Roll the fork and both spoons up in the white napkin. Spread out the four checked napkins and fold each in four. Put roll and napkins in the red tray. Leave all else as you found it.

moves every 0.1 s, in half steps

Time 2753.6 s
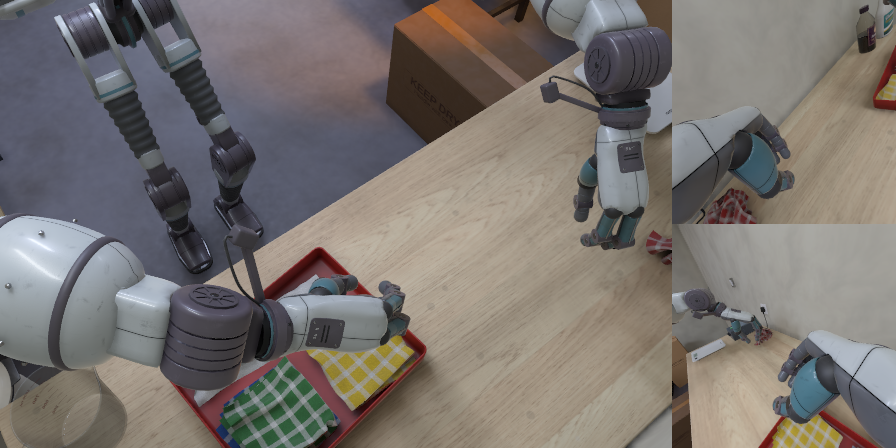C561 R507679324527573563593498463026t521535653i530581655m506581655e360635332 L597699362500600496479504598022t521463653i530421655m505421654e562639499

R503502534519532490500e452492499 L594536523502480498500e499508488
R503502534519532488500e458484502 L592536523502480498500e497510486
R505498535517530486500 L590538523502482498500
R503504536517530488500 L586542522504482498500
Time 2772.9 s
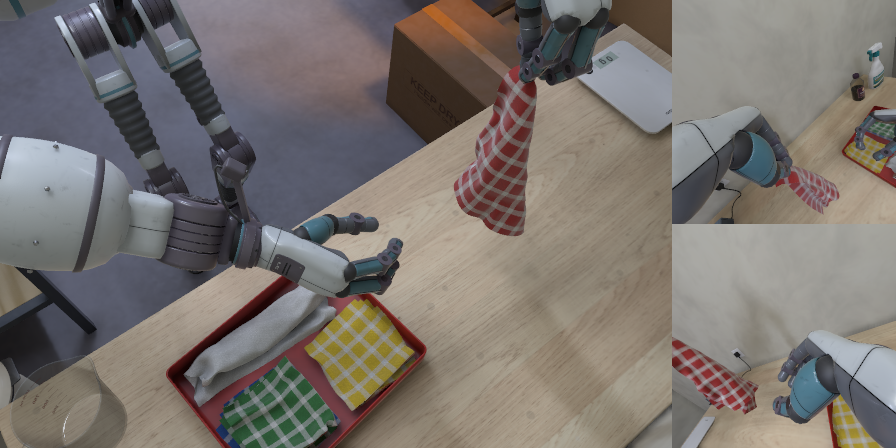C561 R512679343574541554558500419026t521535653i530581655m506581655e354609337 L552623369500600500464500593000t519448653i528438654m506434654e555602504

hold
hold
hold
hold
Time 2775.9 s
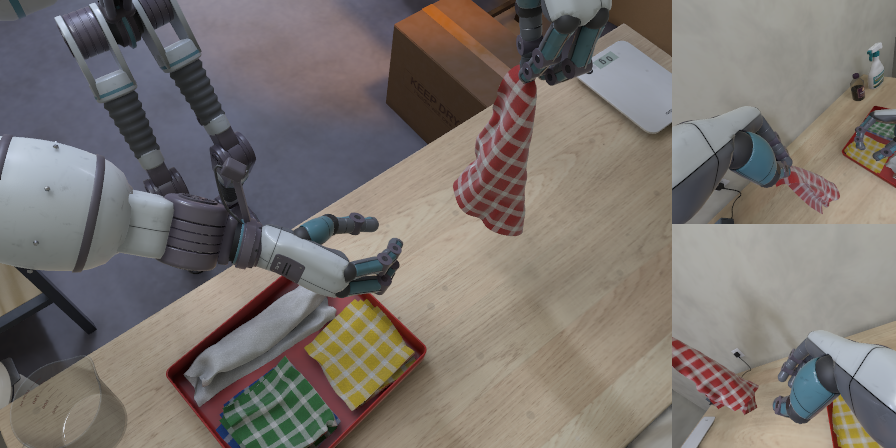C561 R512679343574541554558500419026t521535653i530581655m506581655e354609337 L552623369500600500464500593000t519448652i528438654m506434654e555602504

hold
hold
hold
hold
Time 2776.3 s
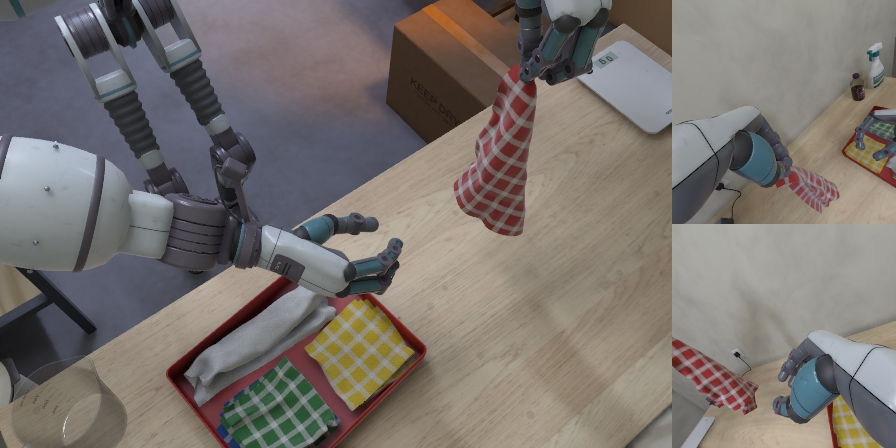C561 R512679343574541554558500419026t521535653i530581655m506581655e354609337 L552623369500600500464500593000t519448652i528438654m506434654e555602504

hold
hold
hold
hold
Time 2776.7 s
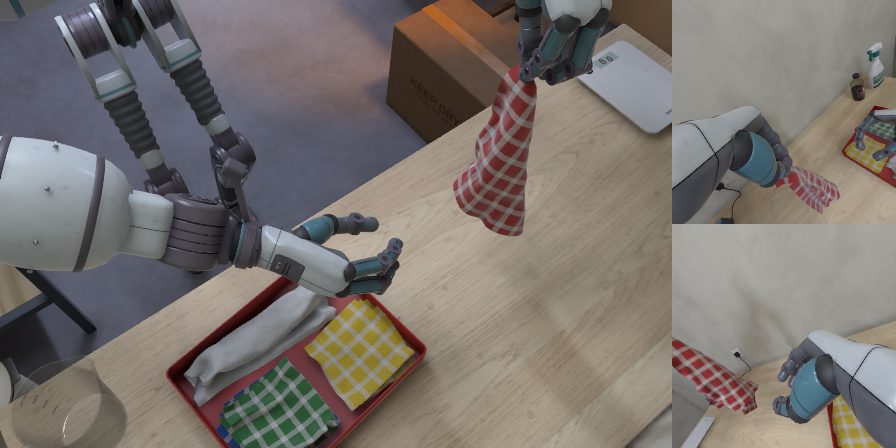C561 R512679343574541554558500419026t521535653i530581655m506581655e354609337 L552623369500600500464500593000t519448652i528438654m506434654e555602504

hold
hold
hold
hold
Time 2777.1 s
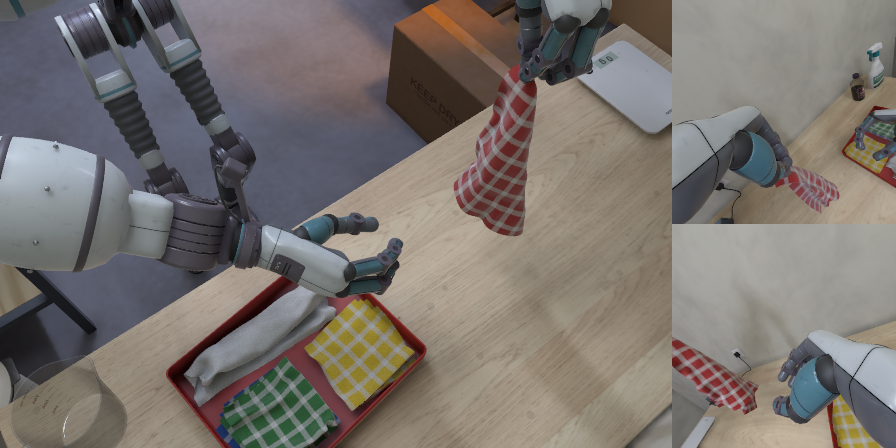C561 R512679343574541554558500419026t521535653i530581655m506581655e354609337 L552623369500600500464500593000t519448652i528438654m506434654e555602504

hold
hold
hold
hold
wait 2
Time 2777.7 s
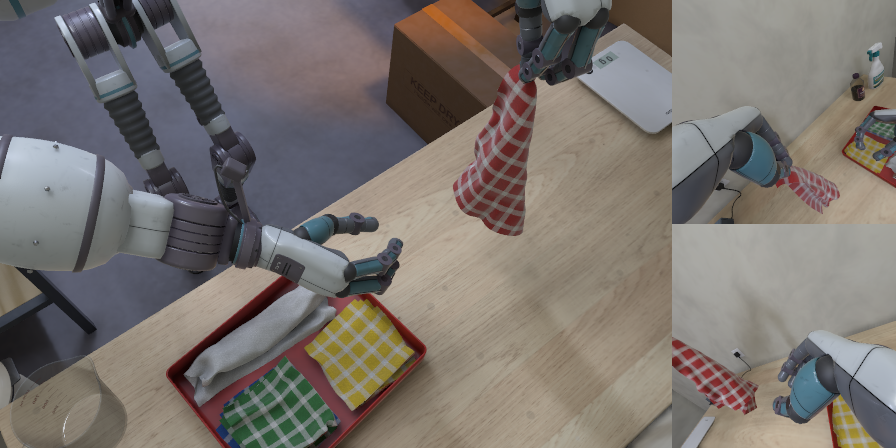C561 R512679343574541554558500419026t521535653i530581655m506581655e354609337 L552623369500600500464500593000t519448652i528438654m506434654e555602504

hold
hold
hold
hold
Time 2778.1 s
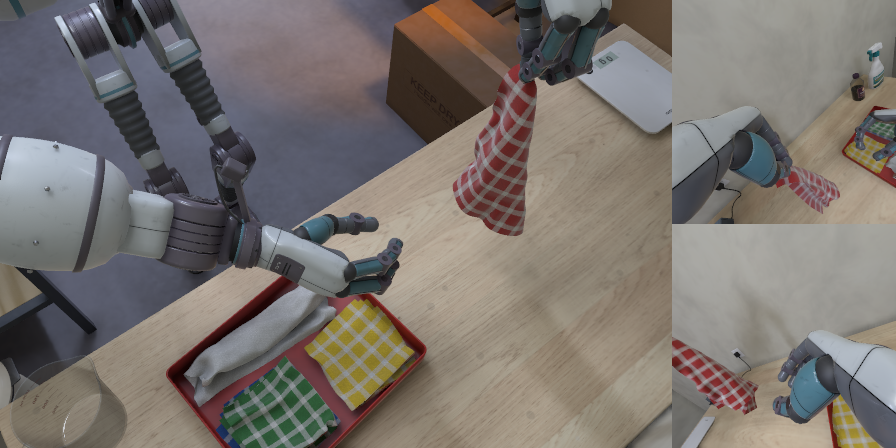C561 R512679343574541554558500419026t521535653i530581655m506581655e354609337 L552623369500600500464500593000t519448652i528438654m506434654e555602504

hold
hold
hold
hold
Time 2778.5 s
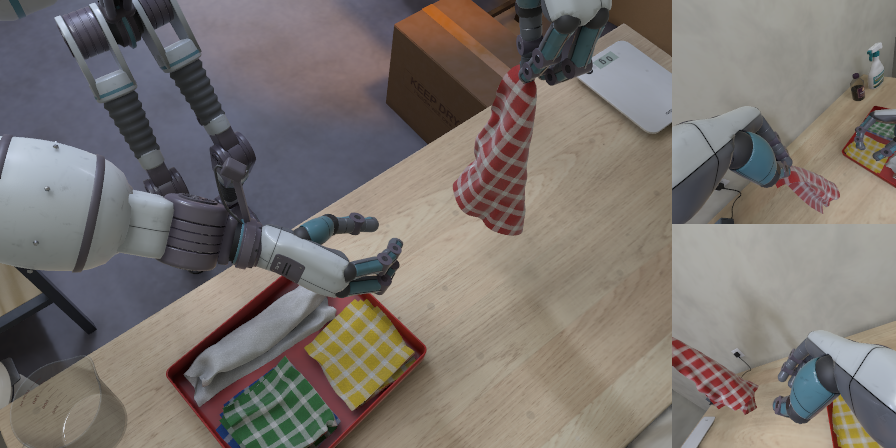C561 R512679343574541554558500419026t521535653i530581655m506581655e354609337 L552623369500600500464500593000t519448652i528438654m506434654e555602504

hold
hold
hold
hold
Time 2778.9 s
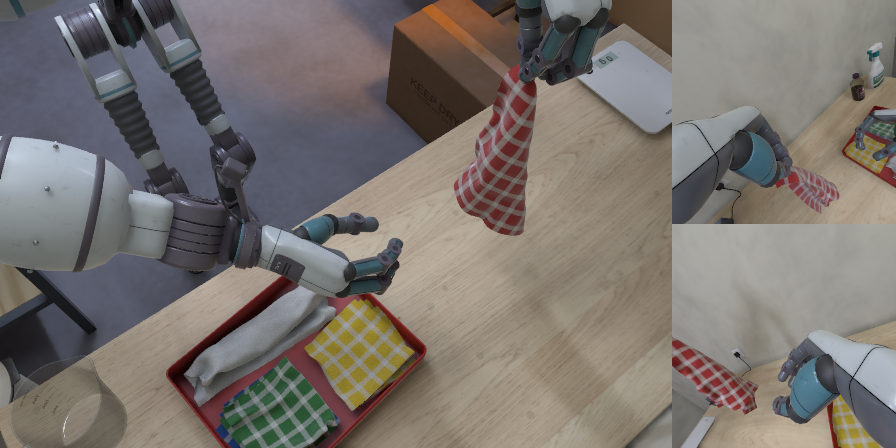C561 R512679343574541554558500419026t521535653i530581655m506581655e354609337 L552623369500600500464500593000t519448652i528438654m506434654e555602504

hold
hold
hold
hold
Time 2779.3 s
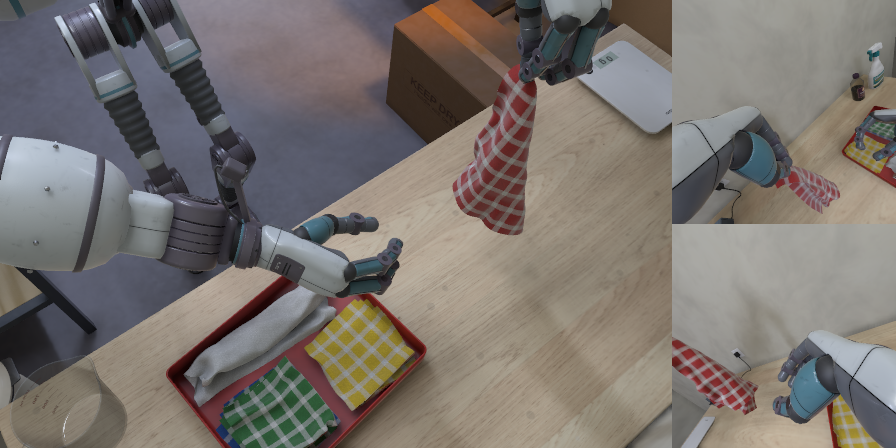C561 R512679343574541554558500419026t521535653i530581655m506581655e354609337 L552623369500600500464500593000t519448652i528438654m506434654e555602504

hold
hold
hold
hold
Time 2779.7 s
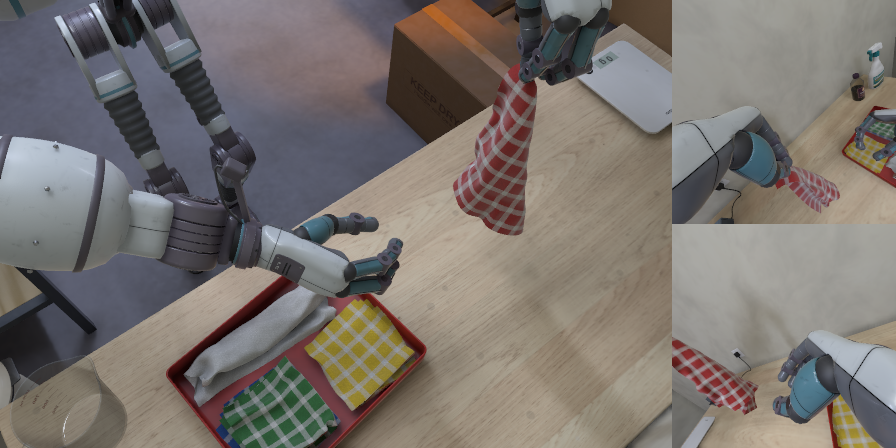C561 R512679343574541554558500419026t521535653i530581655m506581655e354609337 L552623369500600500464500593000t519448652i528438654m506434654e555602504

hold
hold
hold
hold
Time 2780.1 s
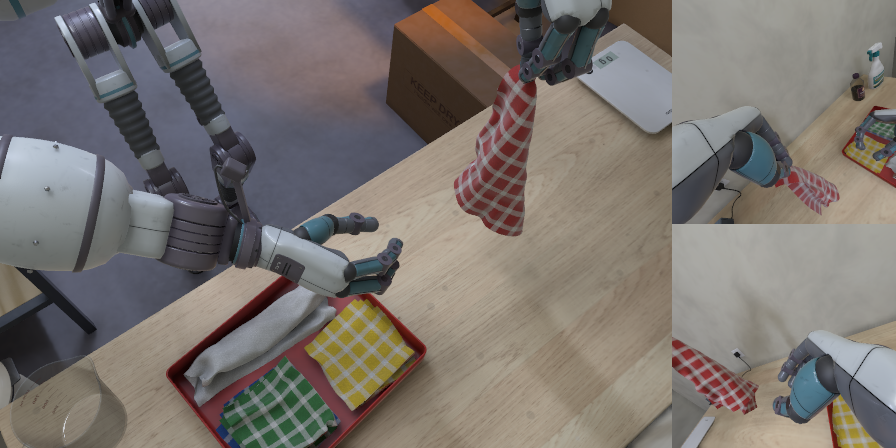C561 R512679343574541554558500419026t521535653i530581655m506581655e354609337 L552623369500600500464500593000t519448652i528438654m506434654e555602504

hold
hold
hold
hold
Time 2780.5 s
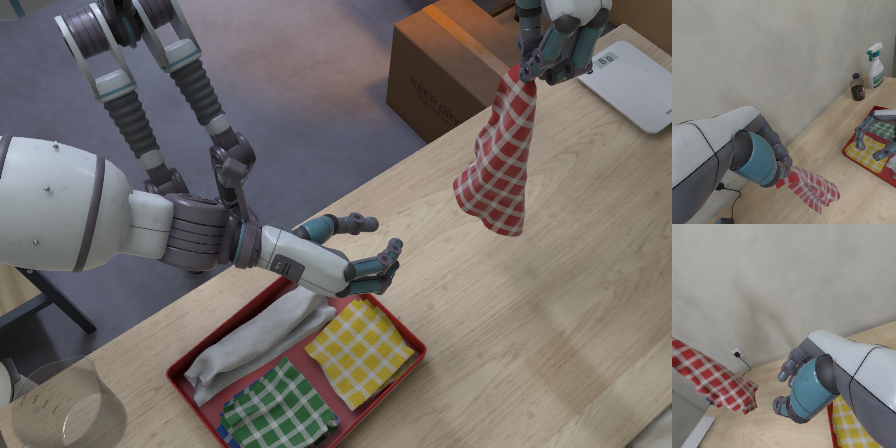C561 R512679343574541554558500419026t521535653i530581655m506581655e354609337 L552623369500600500464500593000t519448652i528438654m506434654e555602504

hold
hold
hold
hold
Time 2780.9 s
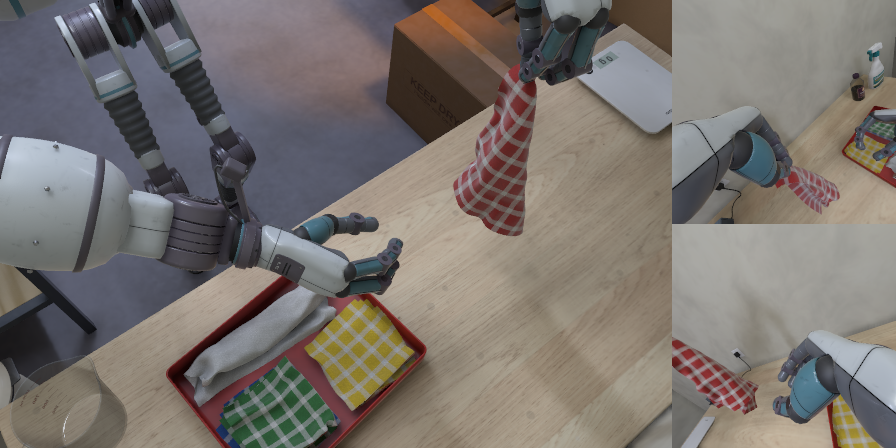C561 R512679343574541554558500419026t521535653i530581655m506581655e354609337 L552623369500600500464500593000t519448652i528438654m506434654e555602504

hold
hold
hold
hold
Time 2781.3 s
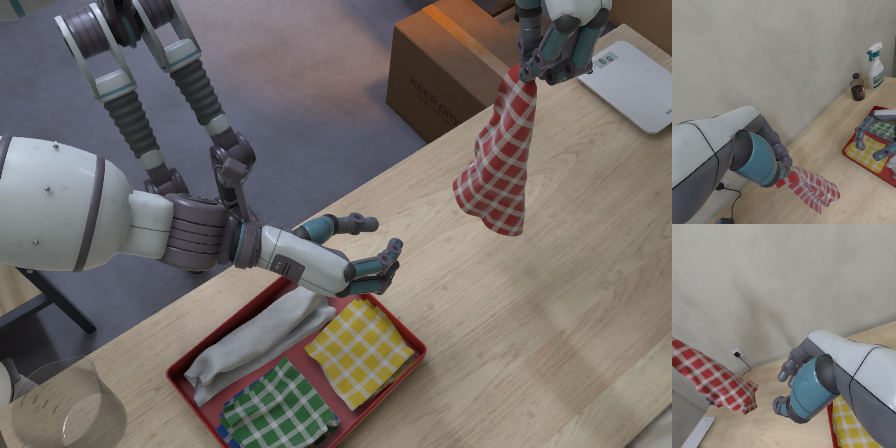C561 R512679343574541554558500419026t521535653i530581655m506581655e354609337 L552623369500600500464500593000t519448652i528438654m506434654e555602504

hold
hold
hold
hold
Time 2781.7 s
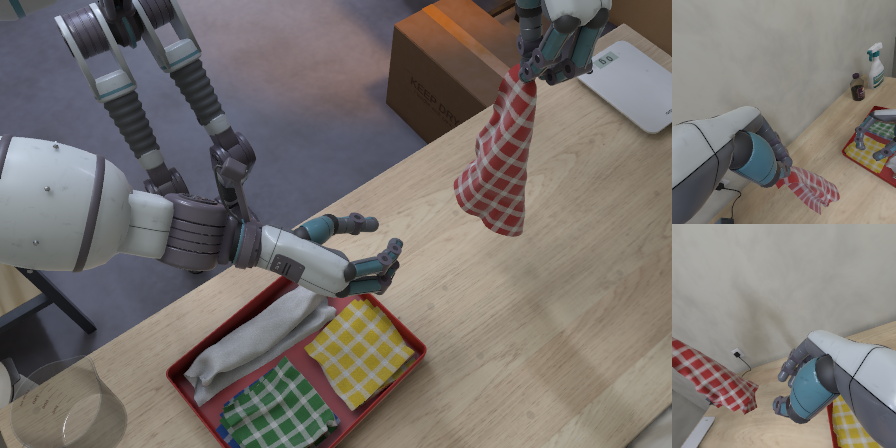C561 R512679343574541554558500419026t521535653i530581655m506581655e354609337 L552623369500600500464500593000t519448652i528438654m506434654e555602504

hold
hold
hold
hold
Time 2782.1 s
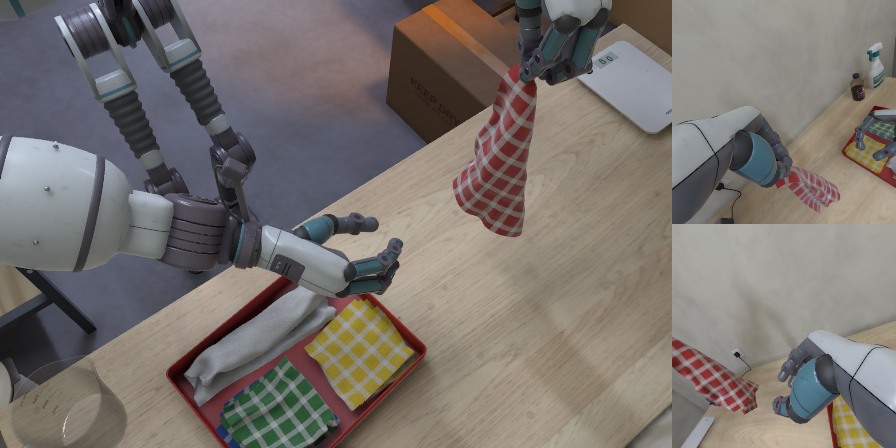C561 R512679343574541554558500419026t521535653i530581655m506581655e354609337 L552623369500600500464500593000t519448652i528438654m506434654e555602504

hold
hold
hold
hold
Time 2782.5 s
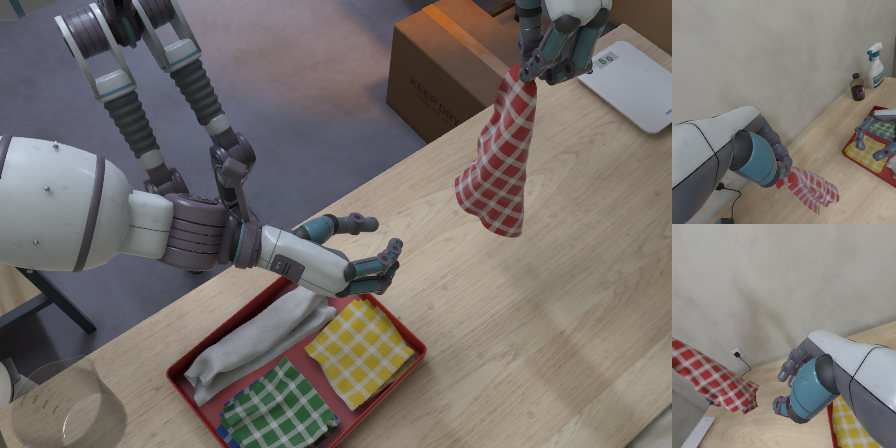C561 R512679343574541554558500419026t521535653i530581655m506581655e354609337 L552623369500600500464500593000t519448652i528438654m506434654e555602504

hold
hold
R502500500 L500500500500496500500
R504500502 L500500500500490500500
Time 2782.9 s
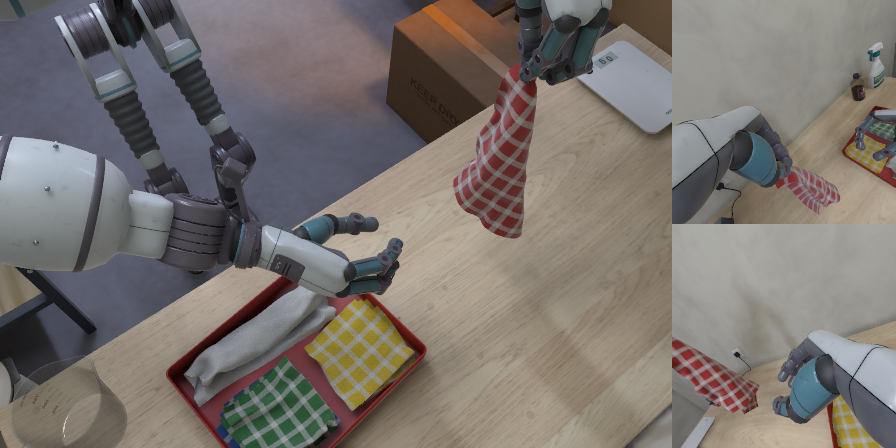C561 R512679343574541553558500419026t521535653i530581655m506581655e355609337 L552623369500600500463500593000t519448652i528438654m506434654e555602504

R506500505 L502500500500484500500
R506500505 L502500500500482498500
R506500505 L502500500500480498500
R508500505 L502500498500476500500
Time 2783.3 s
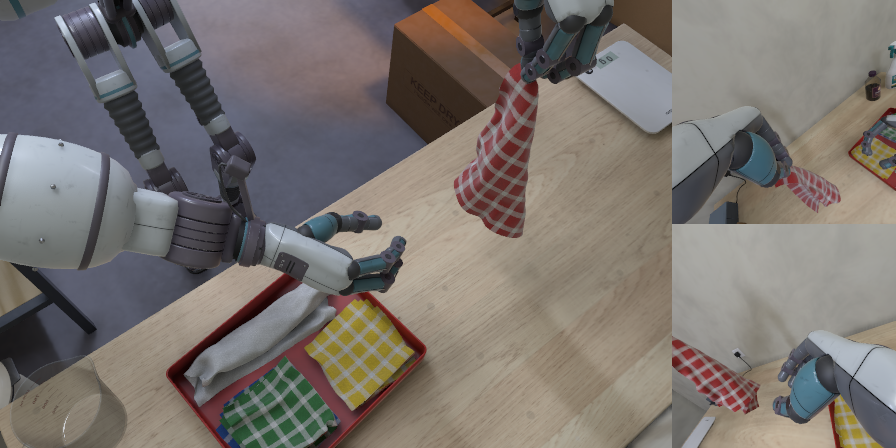C561 R513679344574541553558500419026t521535653i530581655m506581655e356609337 L553623370501600500452501588000t519448652i528438654m506434654e554600503

R510500505 L504500498500474500500
R510500505 L504500498500474500500e491480489
R509500507 L504498498500472500500
R509500507 L502498500500470500500
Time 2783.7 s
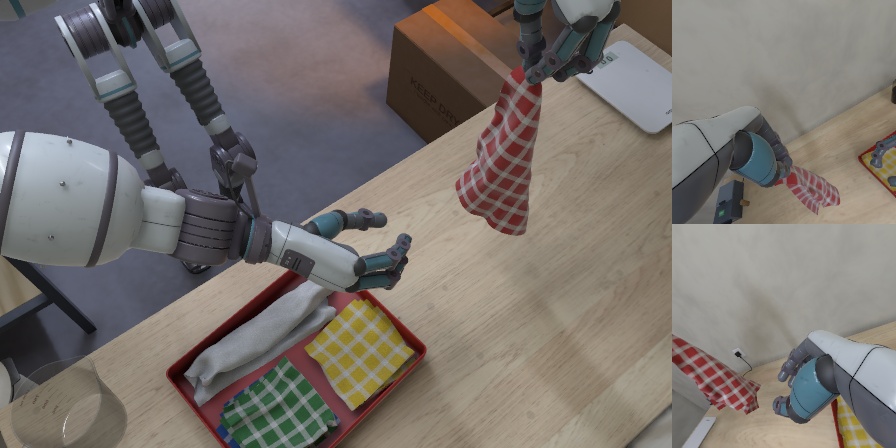C561 R515679345574541554558500419026t521535653i530581655m506581655e358608337 L554623369500600499438500578000t519448652i528438654m506435654e553597501

R509500507 L502500500500468498500
R509500507 L504500498502468498500
R511500507 L504500498502470500500
R511502507 L504500498500470500500e488478481
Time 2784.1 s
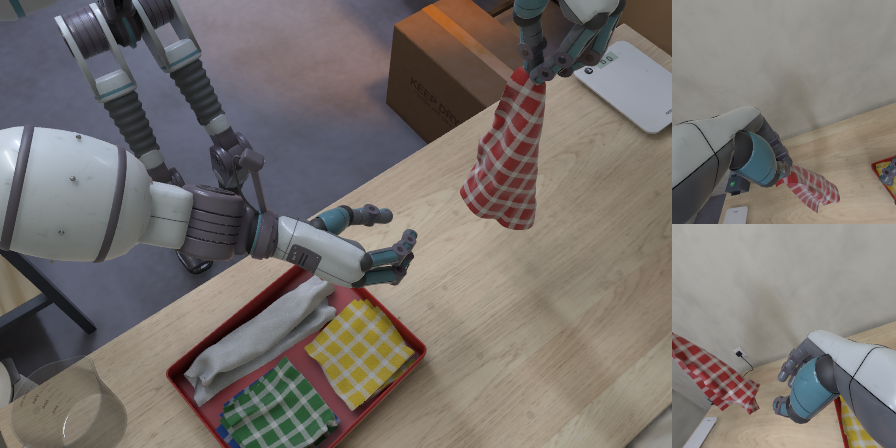C561 R517679346574541554558500419026t521535653i530581655m506581655e361607337 L554623369500600500421500562000t519448652i528438654m506435654e551594497

R511502507 L504500498500468500500
R509500507 L504500498500468498500
R509500507 L504500500502470498500
R509500507 L504500500502472500500
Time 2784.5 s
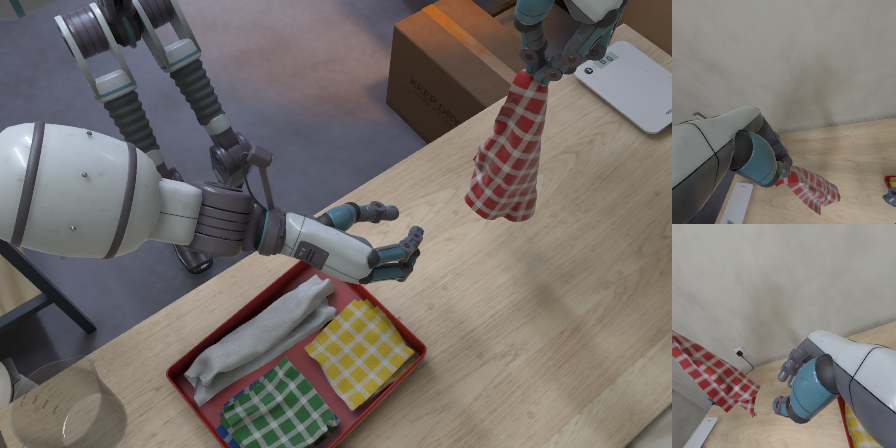C561 R519679348574541554558500419026t521535653i530581655m506581655e364606338 L555623369500600500408500540000t519448652i528438654m506435654e549591493

R509500507 L504500498500472500500
R509500507 L504502498500472500500e486484477
R509500507 L504500500502472500500
R509500507 L504498500502470498500
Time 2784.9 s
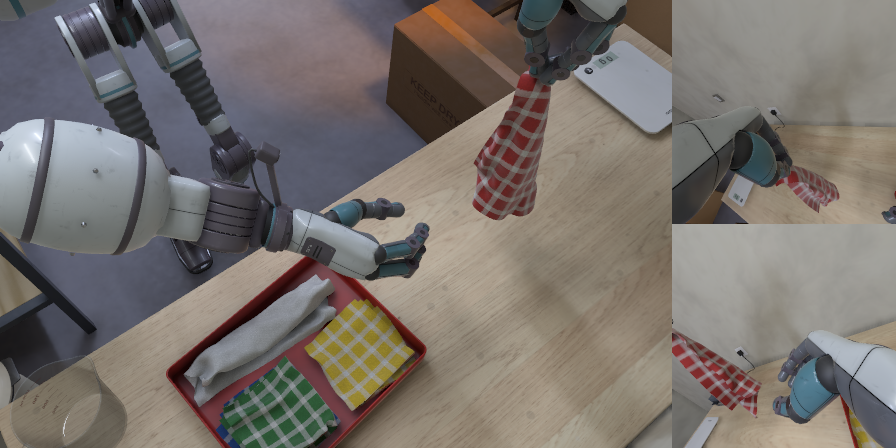C561 R521679349574541554558500419026t521535653i530581655m506581655e367605338 L556623369500600500402500520000t519448652i528438654m506435654e546588488

R511500507 L504500498500470498500
R511500507 L504502498500468500500
R511500507 L506502501500468500500
R511500507 L506500501502468500500e483488468
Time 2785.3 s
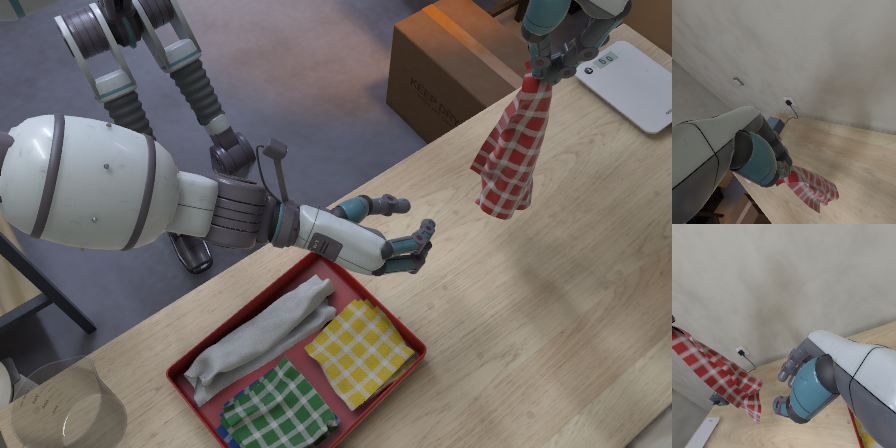C561 R523679350574541554559500419026t521535653i530581655m506581655e369604339 L557623369500600499400500500000t519448652i528437654m506435654e544587482

R511500507 L504498500502468500500
R509500507 L504498500502468500500
R509498507 L504500498500468498500
R511500507 L506502499500470498500
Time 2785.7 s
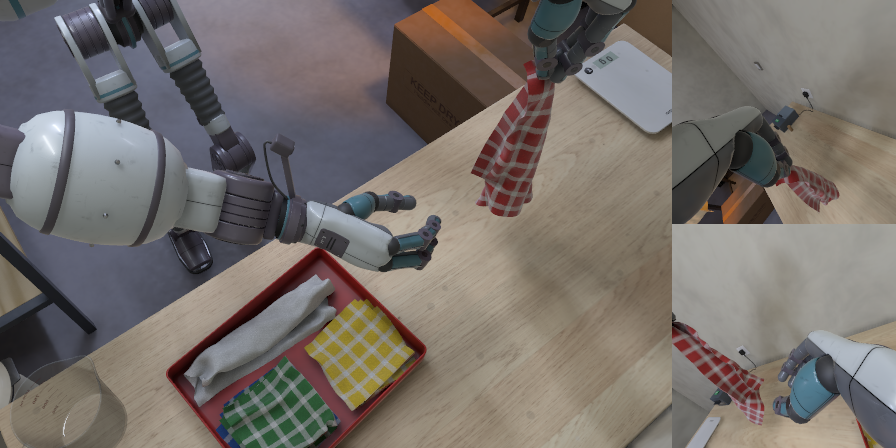C561 R526679352574541554559500419026t521535653i530581655m506581655e372603340 L558623369500600499404500474000t519448652i528437654m506435654e541585476

R512500505 L506502501500472500500e485490472
R510500505 L506500501502472500500e478482476
R507500507 L504498500502474500500e476478478
R505500507 L500498500500478500500
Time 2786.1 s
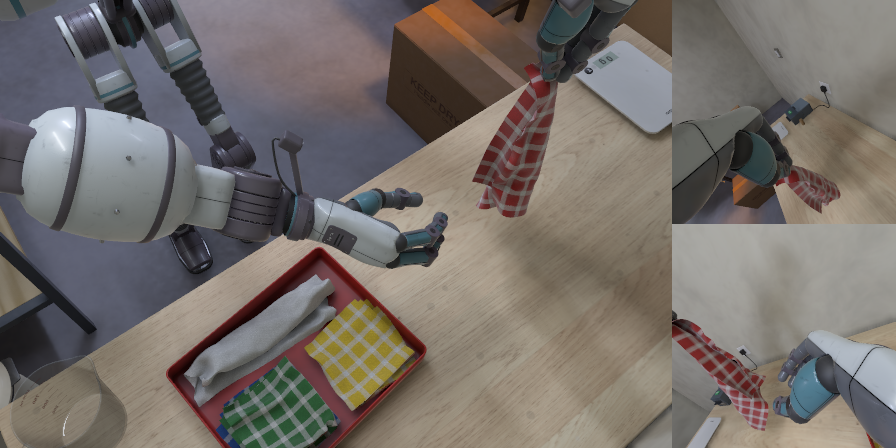C561 R528679353574541554559500419026t521535653i530581655m506581655e375603340 L559623369500600500410500457000t519448652i528437654m506435654e537582471

R506500505 L502500500500480500500e483486484
R508500505 L504502500500482500500
R506500503 L504500500500486500500e485488487
R504500502 L502500500502490500500
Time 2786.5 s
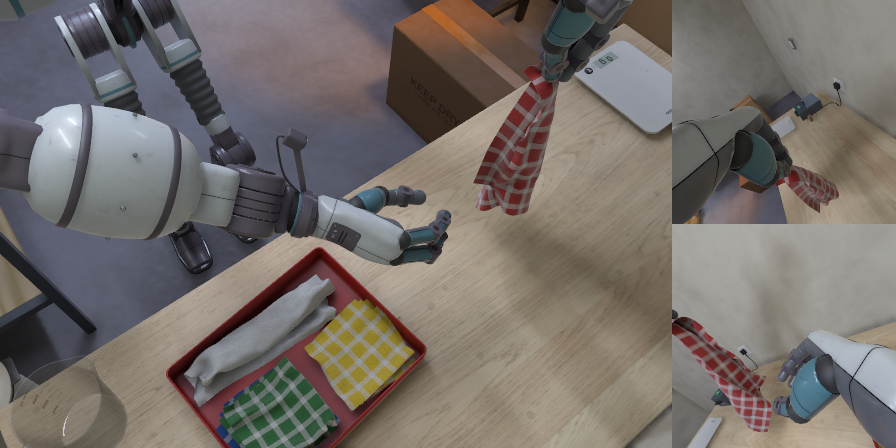C561 R529679354574541554558500419026t521535653i530581655m506581655e376602341 L560623369500600500417500444000t519447652i528437654m506435654e534580468

R502500502
L500498500500498498500
hold
hold
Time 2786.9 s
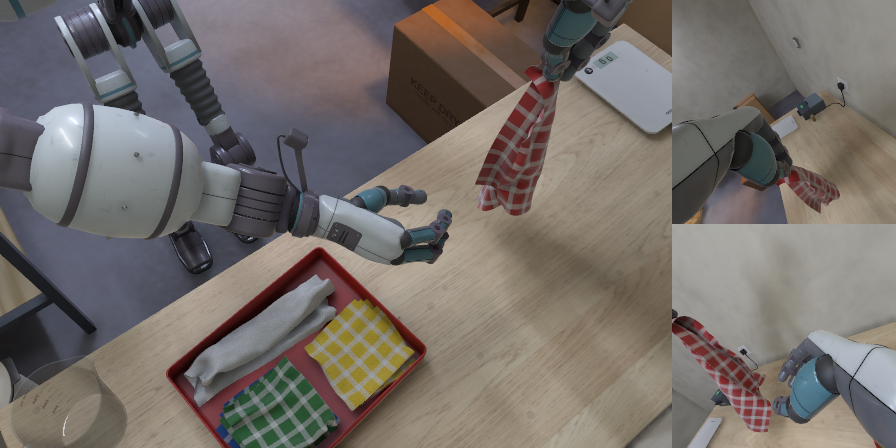C561 R529679354574541553558500419026t521535653i530581655m506581655e377602341 L560623369501600500419501442000t519447652i528437654m506435654e533580467

hold
hold
hold
hold
hold
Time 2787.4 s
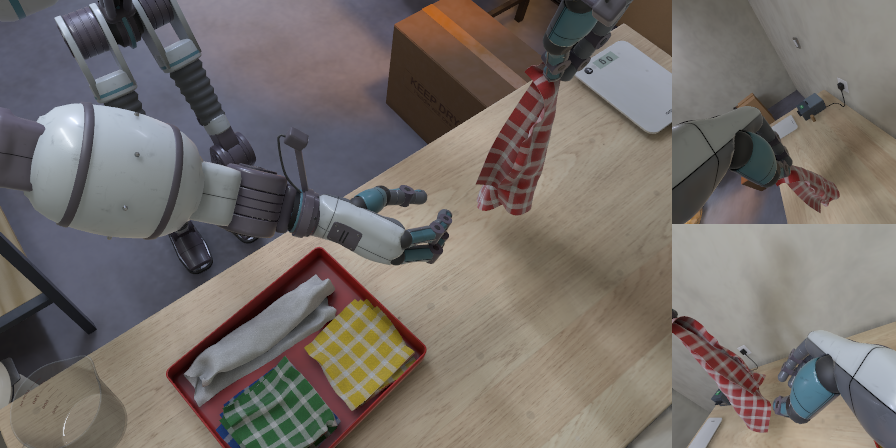C561 R530679354574541553558500419026t521535653i530581655m506581655e377602341 L560623369501600500419501442000t519447652i528437654m506435654e533580467

hold
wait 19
Rt500501500
R505500507t500499500i500501500m500501500
R511500511500502500500
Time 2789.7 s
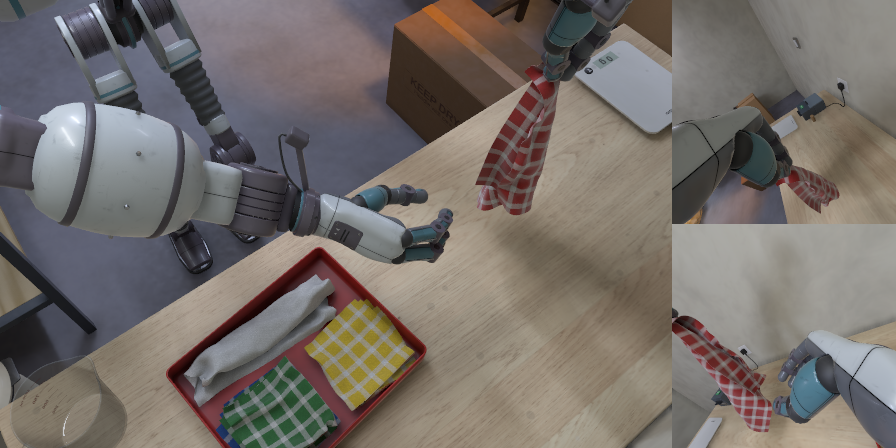C561 R530679355574541553558500419027t521535653i530582655m506582655e377602341 L560623369501600500419501442000t519447652i528437654m506435654e533580467

R516498518500504500500 L500500500500500502500
R520498520500504500500
R524498522500504500500
R526498525500504500500
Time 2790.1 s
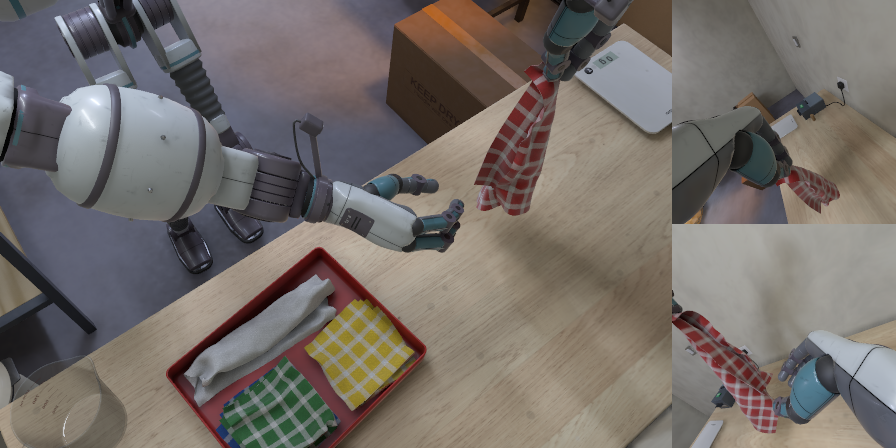C561 R534678359575540552556500417028t521534653i530582655m506582655e384598344 L560623369500600500419500442000t519447652i528437654m506435654e533580467

R526498525500504500500
R526500523
R528500523500502500500
R528500521
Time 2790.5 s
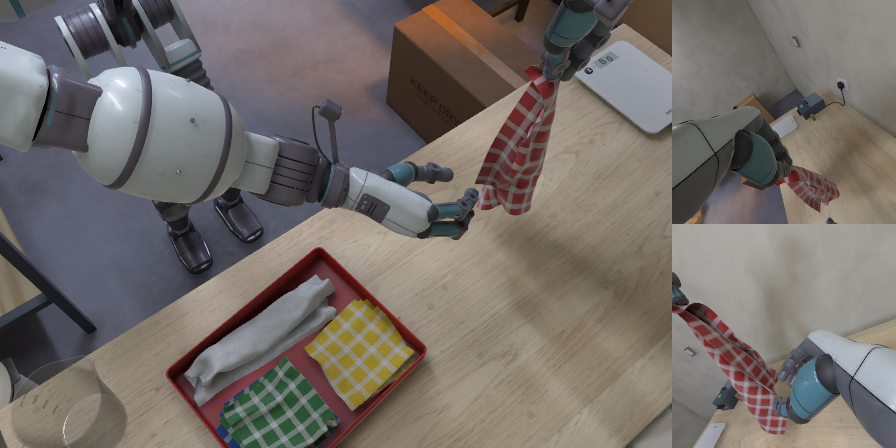C561 R540678364577540550555500416028t521534653i530582655m506582655e392595347 L560623369500600500419500442000t519447652i528437654m506435654e533580467

R528500521
R531500517
R533500513
R533500509
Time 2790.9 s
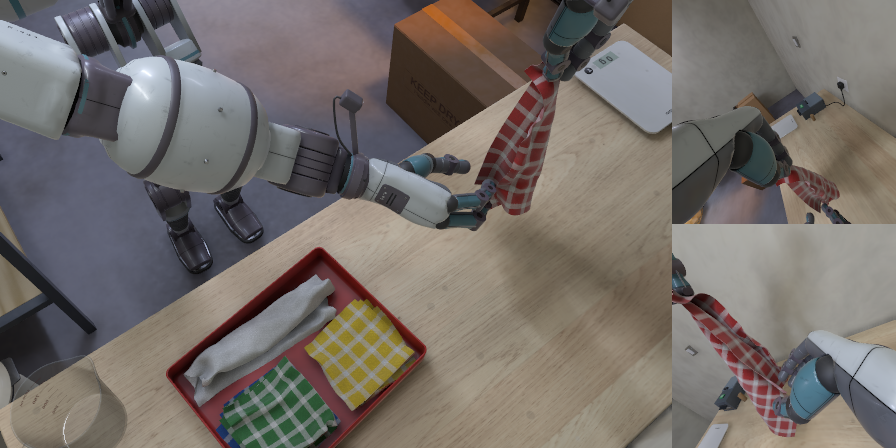C561 R547678367577540550555500416028t521534653i530582655m506582655e399594350 L560623369500600500419500442000t519447652i528437654m506435654e533580467

R529502509
R522500504500502500500
R512500503
R504498500
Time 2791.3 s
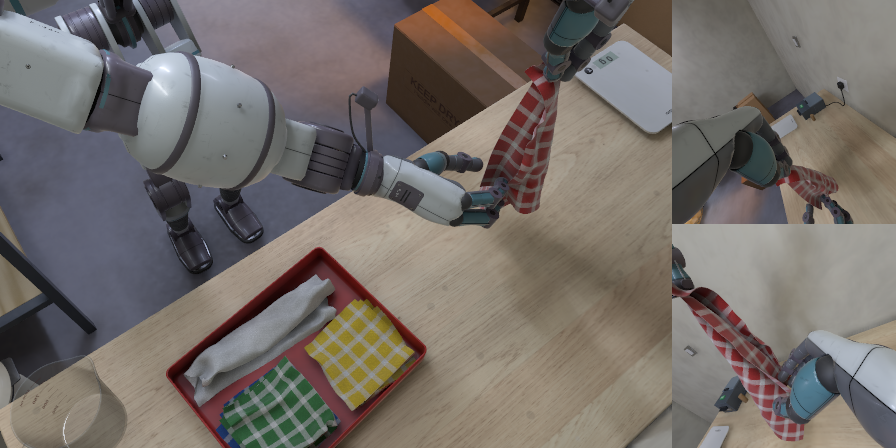C561 R551678368577540550554501416028t521534653i530582655m506582655e403595352 L560623369500600500419500442000t519447652i528437654m506435654e533580467

hold
hold
hold
hold
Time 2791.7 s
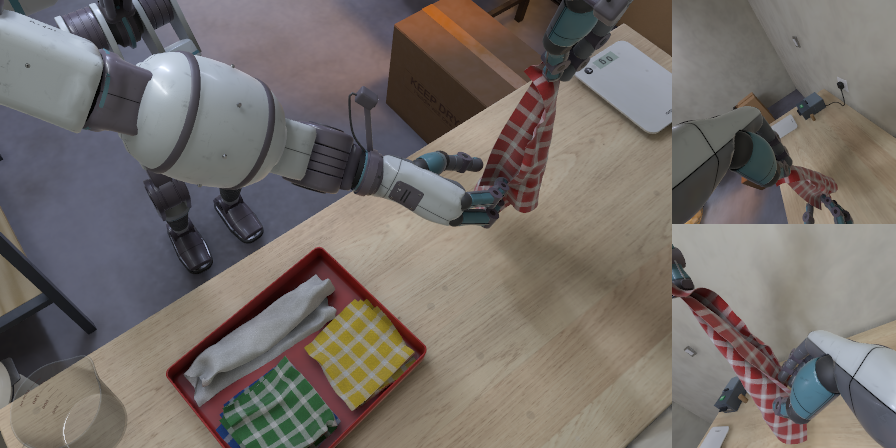C561 R551678368577540550554500416028t521534653i530582655m506582655e403594352 L560623369500600500419500442000t519447652i528437654m506435654e533580467

hold
hold
hold
hold
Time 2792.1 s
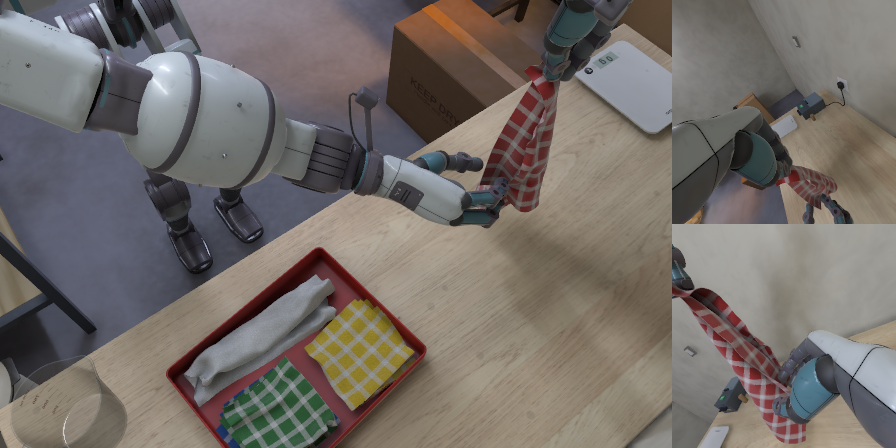C561 R551678368577540550554500416028t521534653i530582655m506582655e403594352 L560623369500600500419500442000t519447652i528437654m506435654e533580467

hold
hold
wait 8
R504500502
R510498505
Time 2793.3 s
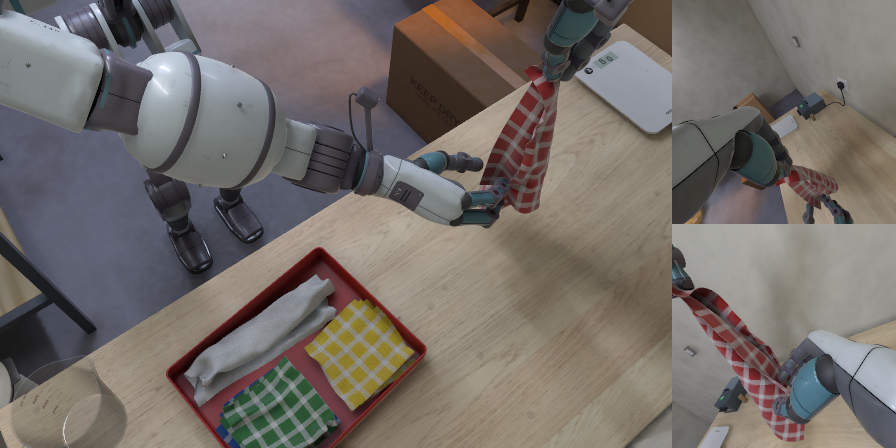C561 R551678368577540550554500416028t521534653i530582655m506582655e404594352 L560623369500600500419500442000t519447652i528437654m506435654e533580467

R512498505
R512498505
hold
hold
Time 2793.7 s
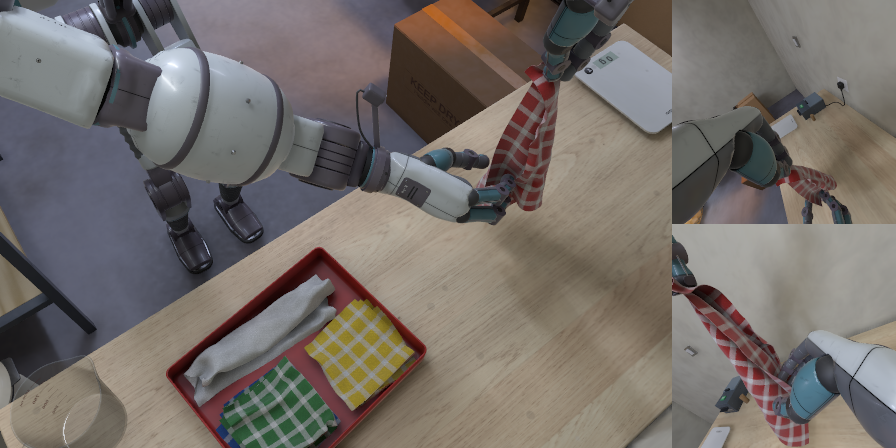C561 R554678369577540550554501416028t521534653i530582655m506582655e406594353 L560623369500600500419500442000t519448652i528437654m506435654e533580467

hold
hold
hold
hold
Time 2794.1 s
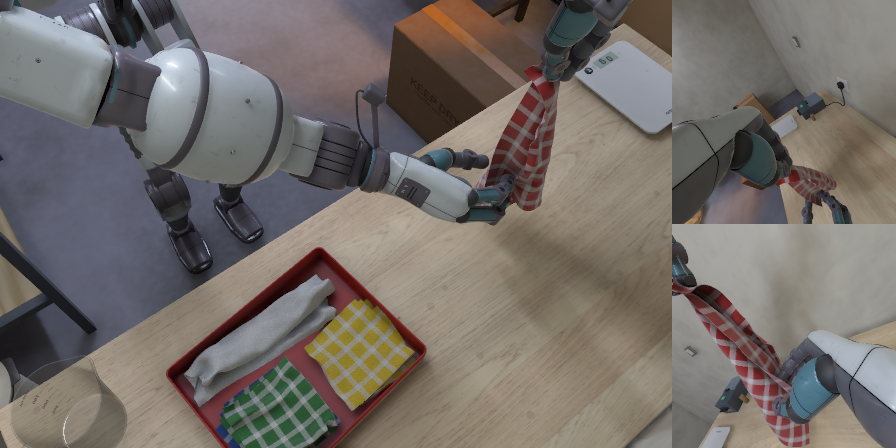C561 R553678369577540550554500416028t521534653i530582655m506582655e406594353 L560623369500600500419500442000t519448652i528437654m506435654e533580467

hold
hold
hold
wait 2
R500498500t501502500i500499500m500498500
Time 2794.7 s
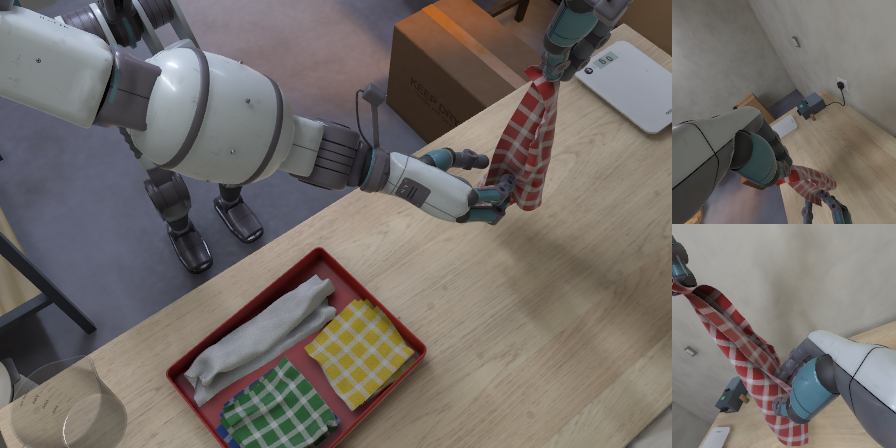C561 R553678369577540550554500416028t521534653i530582655m506582655e406594353 L560623369500600500419500442000t519448652i528437654m506435654e533580467

Rt501505500i500496500m500495500
R500498500498500500500t500506500i500495500m500494500
Rt500505500i500495500m500494500
Rt500505500i500495500m500494500
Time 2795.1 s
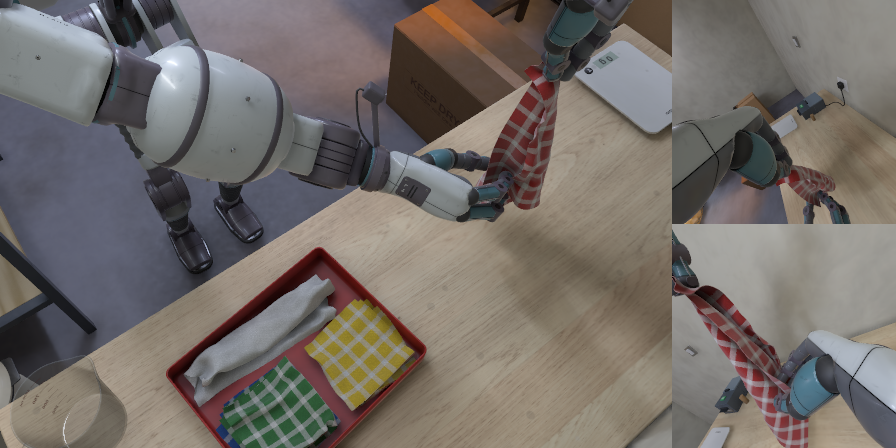C561 R553677369577541549554500416016t521540653i530577655m506575655e406594354 L560623369500600500419500442000t519448652i528437654m506435654e533580467

R500500500t500505500i500495500m500494500
Rt500505500i500495500m500494500
R500498500t500505500i500495500m500494499
Rt500505500i500495500m500494499
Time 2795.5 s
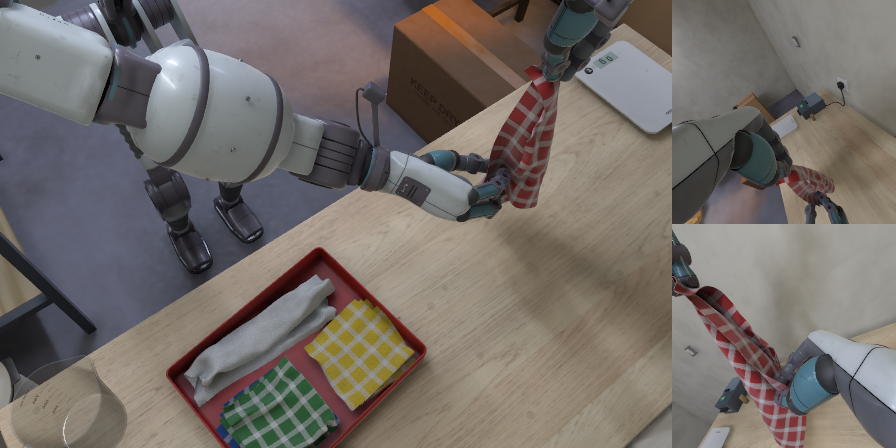C561 R553677369577541549554500416002t522546654i530570655m506567655e406594354 L560623369500600500419500442000t519448652i528437654m506435654e533580467

Rt500505500i500494500m500494500
Rt500505500i500494500m500495500
Rt500505500i500494500m500496500
Rt500507500i500493499
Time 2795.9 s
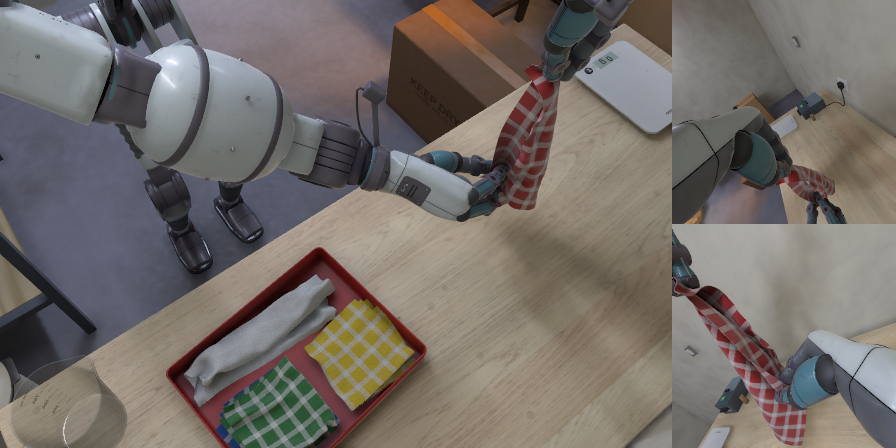C561 R553677369577541549554500416000t521549655i530566656m505562655e406593354 L560623369500600500419500442000t519448652i528437654m506435654e533580467

Rt501515495i499489496m501495498
Rt503529488i499480492m501490495
Rt505540482i498474488m501487493
hold
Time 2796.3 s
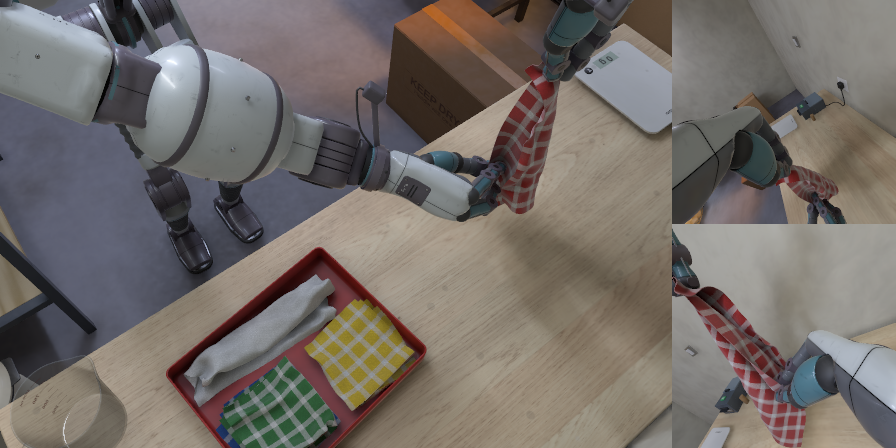C561 R553677369577541549554500416000t521551654i532562655m504560654e406593354 L560623369500600500419500442000t519448652i528437654m506435654e533580467

Ri496478489
Rt505537483
hold
Rt505536483
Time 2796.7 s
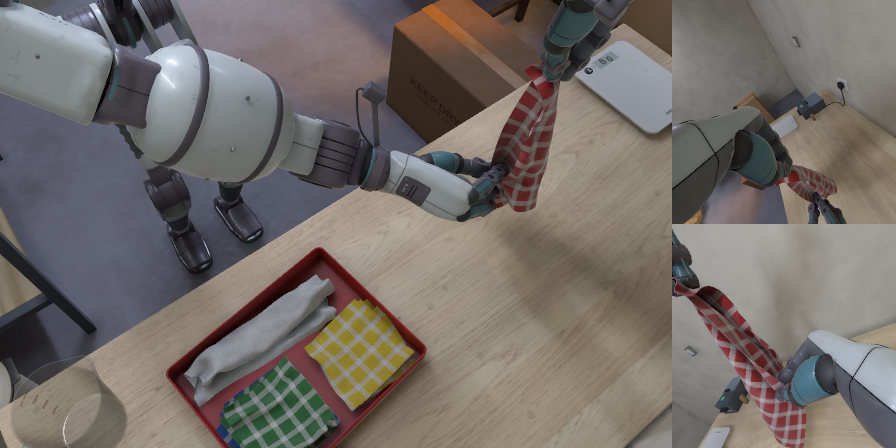C561 R553677369577541549554500416000t521552654i530564655m503560654e406593354 L560623369500600500419500442000t519448652i528437654m506435654e533580467

hold
hold
hold
hold
